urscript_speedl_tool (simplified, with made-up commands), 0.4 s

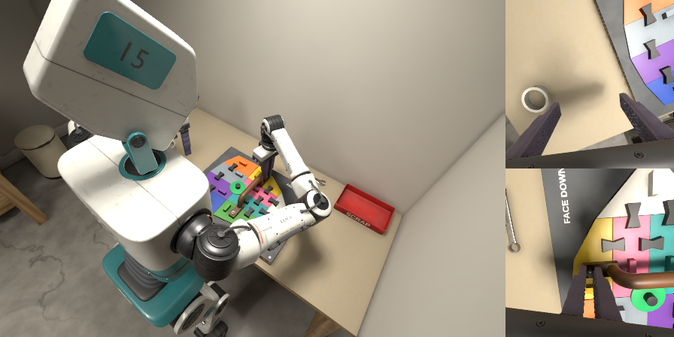R 96 824 667, 0 100 0, -75 0 -66, 12. L -248 745 744, 0 100 0, 62 0 -78, 100. Base. Camera 882, 4 76 64, 100 -5 0

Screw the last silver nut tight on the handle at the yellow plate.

right: speedl(in_tool([0.000, 0.000, 0.000, 0.00, 0.00, 0.07]), a=5)
right: rq_move(201)
left: speedl(in_tool([0.000, 0.000, 0.000, 0.00, 0.00, 0.00]), a=5)
left: rq_move(55)
set_base([0.000, 0.000, 0.000])
